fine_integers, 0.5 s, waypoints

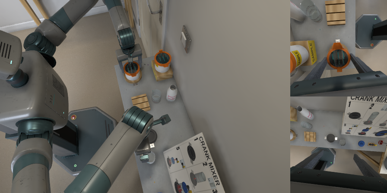R 470 -294 298, 0 0 -100, 0 -100 0, 128. L 482 183 93, 0 1 -100, -99 -15 0, 95. Camera 479 -456 1062, 4 41 -91, 98 -18 -3
46964,-29430,29778,-31398,2,22,12800,48229,18348,9302,-23815,20435,84,9458

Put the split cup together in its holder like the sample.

46996,-29489,29727,-31388,11,26,12800,48226,18336,7902,-23809,20426,171,8454
